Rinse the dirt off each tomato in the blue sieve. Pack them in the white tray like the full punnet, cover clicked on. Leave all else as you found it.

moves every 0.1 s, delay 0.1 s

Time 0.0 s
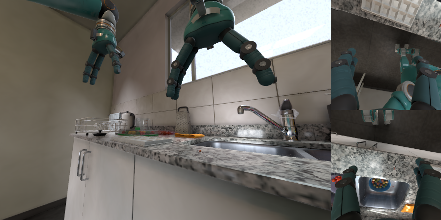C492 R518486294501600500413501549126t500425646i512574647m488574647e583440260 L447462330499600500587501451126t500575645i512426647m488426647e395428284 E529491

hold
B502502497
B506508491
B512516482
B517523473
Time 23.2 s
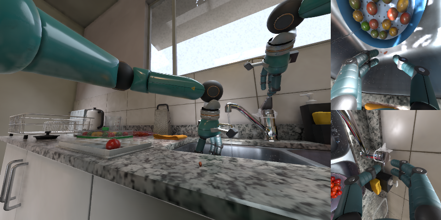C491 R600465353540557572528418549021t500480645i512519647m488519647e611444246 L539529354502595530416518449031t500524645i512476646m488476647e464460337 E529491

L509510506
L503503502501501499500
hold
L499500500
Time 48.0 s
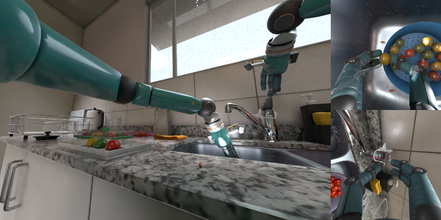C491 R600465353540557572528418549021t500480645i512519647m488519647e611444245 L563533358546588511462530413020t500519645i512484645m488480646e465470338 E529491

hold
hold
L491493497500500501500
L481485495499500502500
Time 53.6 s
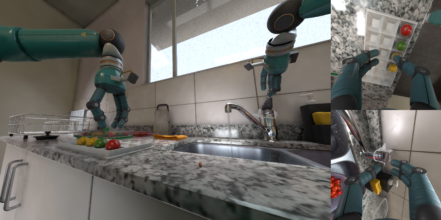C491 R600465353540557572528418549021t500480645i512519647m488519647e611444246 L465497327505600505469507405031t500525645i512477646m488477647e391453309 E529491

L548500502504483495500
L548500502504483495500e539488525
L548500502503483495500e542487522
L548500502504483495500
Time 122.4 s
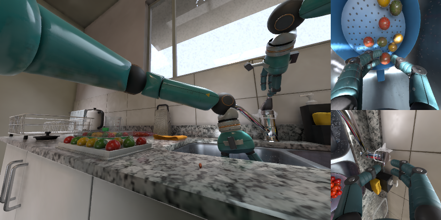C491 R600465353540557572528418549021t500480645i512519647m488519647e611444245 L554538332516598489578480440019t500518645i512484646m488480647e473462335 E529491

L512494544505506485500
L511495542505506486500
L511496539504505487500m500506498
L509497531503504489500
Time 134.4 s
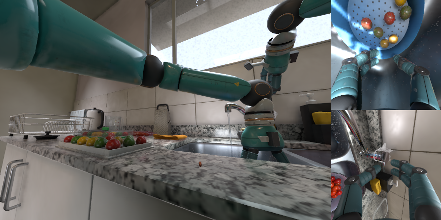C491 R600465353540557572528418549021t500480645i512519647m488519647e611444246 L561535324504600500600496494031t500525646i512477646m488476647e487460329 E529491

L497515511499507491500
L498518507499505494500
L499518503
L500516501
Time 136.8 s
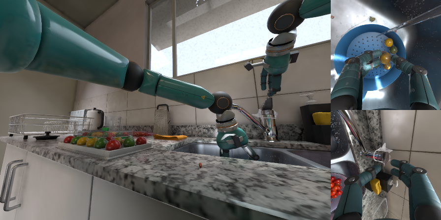C491 R600465353540557572528418549021t500480645i512519647m488519647e611444245 L562535349534592518594469484020t500519645i512483645m488481646e471460335 E529491

L501496526505498496500
L501498513503499498500
L500500505502500499500
L500500500
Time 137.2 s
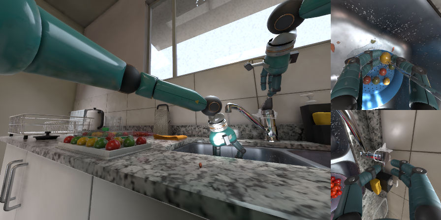C491 R600465353540557572528418549021t500480645i512519647m488519647e611444245 L562533361539588526592464483020t500519645i512483645m488481646e468462336 E529491

hold
hold
hold
hold
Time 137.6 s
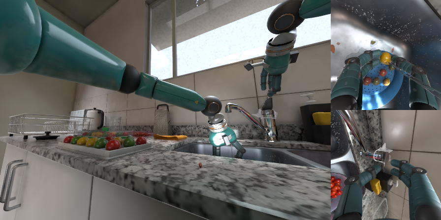C491 R600465353540557572528418549021t500480645i512519647m488519647e611444245 L562533361539588526592464483020t500519645i512483645m488481646e468461336 E529491

L499499500
L492493498499500501500
L483484496498499502500
L473475494497499504500
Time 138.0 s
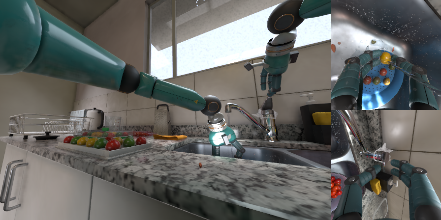C491 R600465353540557572528418549021t500480645i512519647m488519647e611444245 L560531361538589525592465484020t500519645i512483645m488481646e465459336 E529491

L466469493496498505500
L462467492496498505500
L462466492496499506500e470477495
L462466492496499506500e471478493
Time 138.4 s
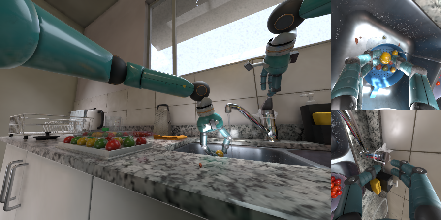C491 R600465353540557572528418549021t500480645i512519647m488519647e611444245 L545518357532592522595470488020t500519645i512483645m488481646e452450335 E529491

L461466492496498506500
L459468491495498506500
L458470491495498506500
L456476491496499506500
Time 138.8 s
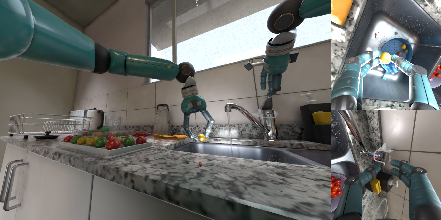C491 R600465353540557572528418549021t500480645i512519647m488519647e611444245 L530505354525595517597476491020t500519645i512483645m488481646e442444333 E529491

L454481490496499506500
L451487490495498506500
L450493489495498506500e464499488
L450497489496498506500e464500486
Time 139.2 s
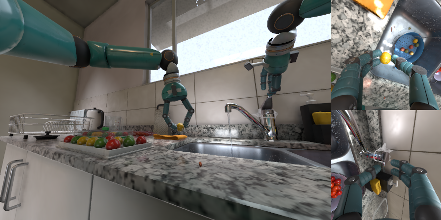C491 R600465353540557572528418549021t500480645i512519647m488519647e611444245 L507496349516598511599485495020t500519645i512483645m488481646e423442327 E529491

L449498489496499506500
L449499489496499506500
L450499490496498506500
L452502490496498506500
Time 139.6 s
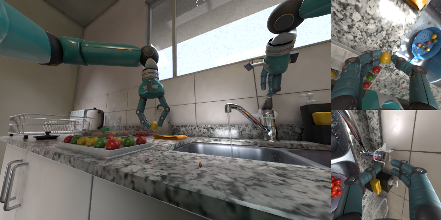C491 R600465353540557572528418549021t500480645i512519647m488519647e611444245 L485496344508600506600493497020t500519645i512483645m488481646e407446321 E529491

L456506490496499505500
L465509492496499504500
L476509495497499503500
L488506498
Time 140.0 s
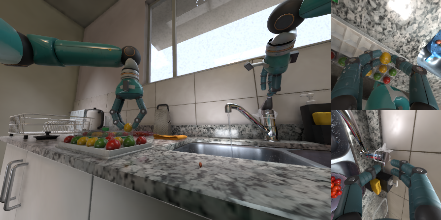C491 R600465353540557572528418549021t500480645i512519647m488519647e612444245 L469498340502600501600498500020t500519645i512483645m488481646e398449315 E529491

L497502499500500501500
L500500500
hold
hold
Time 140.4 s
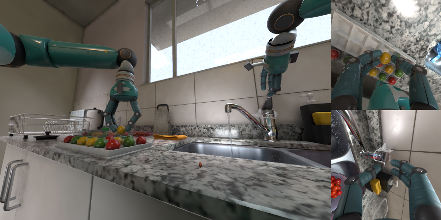C491 R600465353540557572528418549021t500480645i512519647m488519647e611444245 L466500339500600500600500500020t500519645i512483645m488481646e396450314 E529491

hold
L500506500
L499511500
L499513500
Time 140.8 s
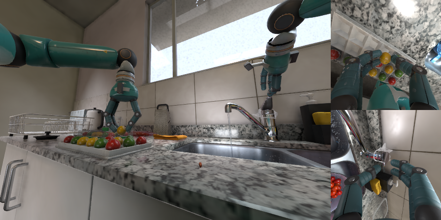C491 R600465353540557572528418549021t500480645i512519647m488519647e611444245 L466501339500600500600500500020t500519645i512483645m488481646e396451314 E529491

L499512500m500505499
L499509500t500499500i500501500m500502500
L499505500t500501500i500499500m500499500
Lt500502500i500498500m500498500
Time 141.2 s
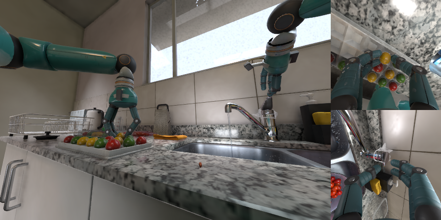C491 R600465353540557572528418549021t500480645i512519647m488519647e611444245 L465505340500600500600500500020t500519645i512483645m488481647e396452314 E529491

Lt500503500i500496500m500497500
Lt500503500m500497500
Lt500503500
Li500498501
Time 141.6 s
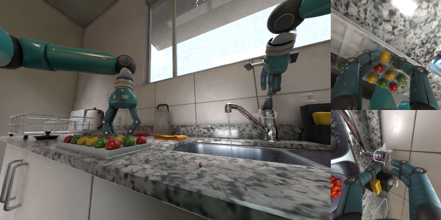C491 R600465353540557572528418549021t500480645i512519647m488519647e611444245 L465506340500600500600500500027t500523646i512480646m488478647e396452314 E529491

Li500498501
L501491500t500501500i500498501
L501480500
L514477500500503500500i500499500
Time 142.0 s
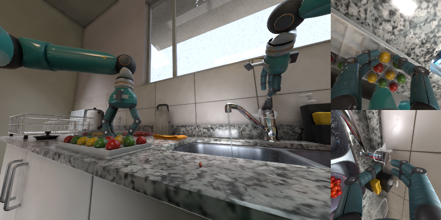C491 R600465353540557572528418549021t500480645i512519647m488519647e611444245 L465504340500600500600500500030t500524645i512478646m488477647e396452314 E529491

L533482500501507501500i500499500e528483517
L547490500502510501500
L553496500503511501500
L554500500503511501500
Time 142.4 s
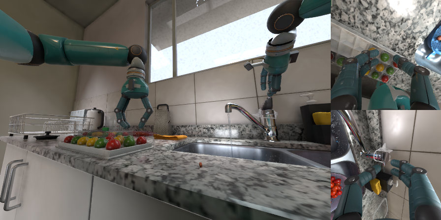C491 R600465353540557572528418549021t500480645i512519647m488519647e612444245 L477497340499600502600501491031t500525646i512477647m488477647e406446320 E529491

L554500500503512500500e549488518
L553502500502512500500e549489514
L553505500502512500500e550492511
L553511500503512500500
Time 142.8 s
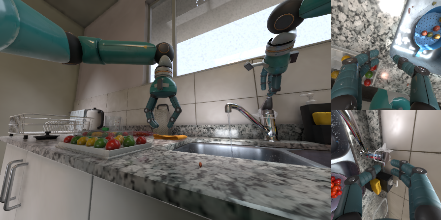C491 R600465353540557572528418549021t500480645i512519647m488519647e611444245 L500497340499600505597503474031t500525646i512477647m488477647e427440328 E529491

L551516500503512500500
L548523500503512500500
L545528500503512500500
L543532500503512500500
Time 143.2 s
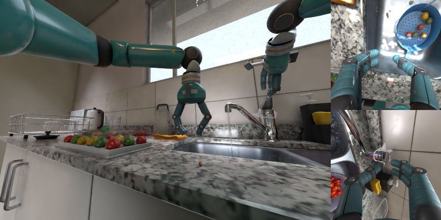C491 R600465353540557572528418549021t500480645i512519647m488519647e611444246 L522503340499600509590505457031t500525646i512477647m488477647e449441332 E529491

L541534500503512500500e541514501
L540535500502511500500
L541535500502511500500
L540535500503512500500
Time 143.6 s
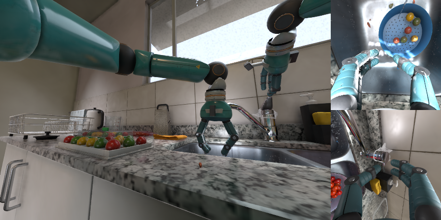C491 R600465353540557572528418549021t500480645i512519647m488519647e611444245 L541518340500599513581508443031t500525646i512477647m488477647e468448332 E529491

L539533500503511500500
L532528500502509500500
L524520500502507499500
L514511500502504499500
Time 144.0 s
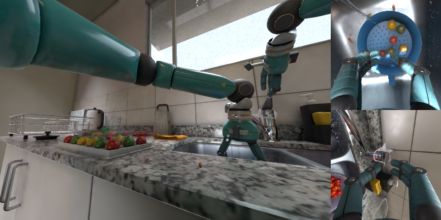C491 R600465353540557572528418549021t500480645i512519647m488519647e611444245 L558533340501599516570511430031t500525646i512477647m488477647e486460329 E529491

L505504500501502500500
hold
hold
L500500499
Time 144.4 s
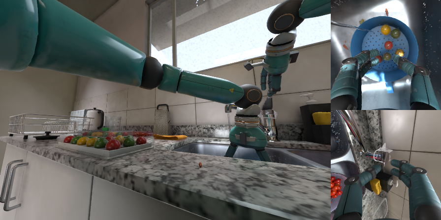C491 R600465353540557572528418549021t500480645i512519647m488519647e611444245 L561535340502598517568511428031t500525646i512477647m488477647e487460329 E529491

L501501500
L506507505
L510514509
L509520508
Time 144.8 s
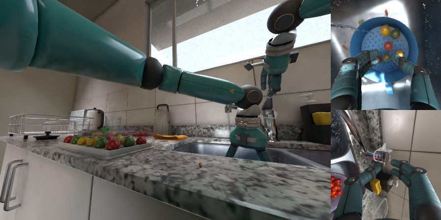C491 R600465353540557572528418549021t500480645i512519647m488519647e611444245 L562536341502598517569511428031t500525646i512477647m488477647e488461328 E529491

L507522506
L503520503
L501515501500500499500
L500513500
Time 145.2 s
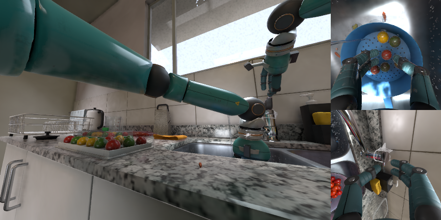C491 R600465353540557572528418549021t500480645i512519647m488519647e611444245 L565544343502599517569511428031t500525646i512477647m488477647e492468327 E529491

L500511500t500495500i500505500m500506500
L500508500
L500505500t500495500i500505500
Lt500498499i500501499m500502499
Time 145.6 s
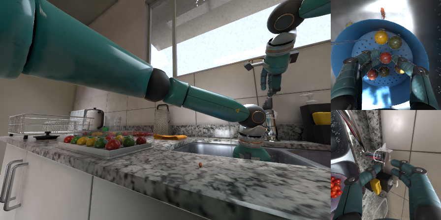C491 R600465353540557572528418549021t500480645i512519647m488519647e611444245 L565549344502599517569511428024t500521646i512480647m488480647e492471327 E529491

Lt500496498i500502499m500504498
Lt500494498i500503499m500506498
hold
Li500503499
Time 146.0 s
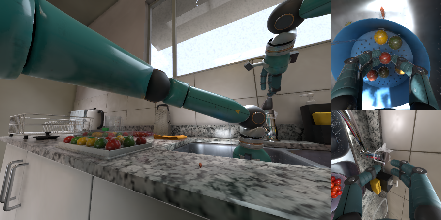C491 R600465353540557572528418549021t500480645i512519647m488519647e611444245 L565550344502599517569511428022t500520645i512482646m488481646e492471327 E529491

Li500503499
Lt500497499i500502500m500504499
L500497500501500500500
L500489500504502499500
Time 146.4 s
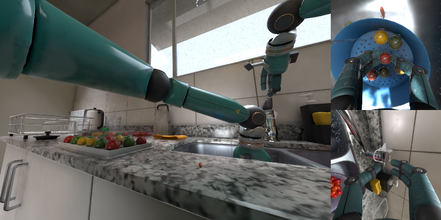C491 R600465353540557572528418549021t500480645i512519647m488519647e611444245 L565550344502599517569511428021t500519645i512482646m488481646e492471327 E529491

L500479502507504499500e495480500
L499472506510506498500e493473500
L498471513513507497500e489474501
L496478524514508497500
